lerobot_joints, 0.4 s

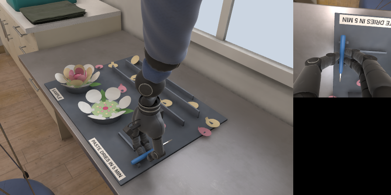R joints 45 92 -100 115 -37 -19 33, 308 -648 43, 0 0 -100, 34 94 0, 9, tips 0 -17 176, 15 14 178, -15 14 178. Torso joints 921. Base. Camera -132 -900 634, 69 41 -60, 53 -85 3
{"j1.pos": 45.1, "j2.pos": 92.3, "j3.pos": -99.7, "j4.pos": 114.7, "j5.pos": -37.3, "j6.pos": -18.8, "j7.pos": 33.0, "grip.pos": 6, "thumb_x.pos": 0.0, "thumb_y.pos": -17.2, "thumb_z.pos": 176.2, "index_x.pos": 15.2, "index_y.pos": 14.3, "index_z.pos": 178.1, "middle_x.pos": -15.2, "middle_y.pos": 14.2, "middle_z.pos": 178.0, "t1.pos": 921.1, "forward.pos": 0.0, "left.pos": 0.0, "turn_left.pos": 0.0}

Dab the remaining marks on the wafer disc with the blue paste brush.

{"j1.pos": 49.5, "j2.pos": 95.5, "j3.pos": -100.1, "j4.pos": 117.9, "j5.pos": -41.6, "j6.pos": -18.3, "j7.pos": 34.0, "grip.pos": 0, "thumb_x.pos": 0.0, "thumb_y.pos": -8.6, "thumb_z.pos": 172.4, "index_x.pos": 15.2, "index_y.pos": 5.8, "index_z.pos": 175.2, "middle_x.pos": -15.2, "middle_y.pos": 5.5, "middle_z.pos": 174.5, "t1.pos": 919.0, "forward.pos": 0.0, "left.pos": 0.0, "turn_left.pos": 0.0}
